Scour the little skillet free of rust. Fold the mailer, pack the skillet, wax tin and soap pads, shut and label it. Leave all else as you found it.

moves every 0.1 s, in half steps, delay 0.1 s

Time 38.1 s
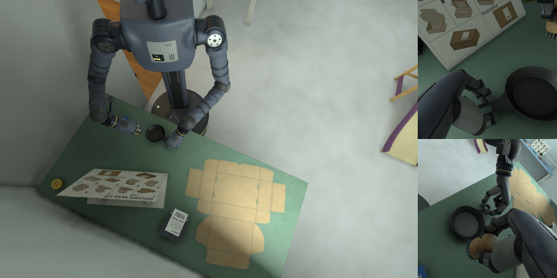C573 R406767344500600500599500484019t516529624i523562625m506563626r490543556l478542551e354750411 L450793336467593517546500589019t513473624i522440625m506438625r490458556l478458551e527758411

R443502474500528500500 Lt500501500i500499500m500499500
R427502466500534500500e492494514 Lt500502500i499498500m499498500
R425500465500536500500t500515496m499490496e495496511 L499500502t500503500i499497500m500497500
R427500466499536502500t500516496e493496507 L500484500t500503500i499496500m500496500
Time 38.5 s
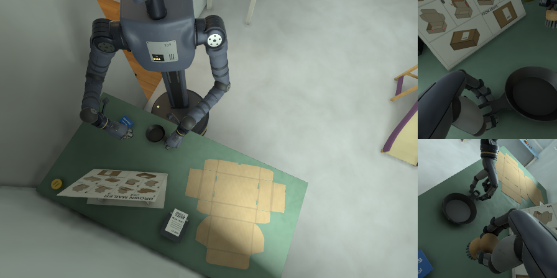C573 R394767338500600500593500464019t516529624i523562625m507563625r490543556l478542551e352749414 L449793336467593517546500589024t513476624i522438625m506436626r490458556l478458551e527758411

R428500464499536502500 L500464500t501509500i501488500m500489500r500502503l500501501
R428500464500536500500 L501448498t501510500i501485500m500486499r500502506l501502505
R427500466500534500500t501515496 L500442500i502487500r500502506l500502504
R427500466499534502500 L500426500t501503500r500500503
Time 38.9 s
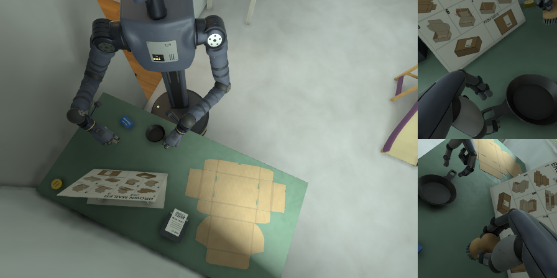C573 R378767330500600501580500441018t515529624i523562625m506564626r490543556l478542551e351748415 L450784336467593517546500589045t514484624i522425625m506424625r490460560l479460554e527757410

R427498466499536502500t500513496i499494499 L500408500r500500502l501502503
R428498464499536502500 L500398500r500500502
R428500464499536502500m500491496e499498483 L500400500
R427500466499536502500t500512496i499495498e500498481 L500436500r500500502l500500501
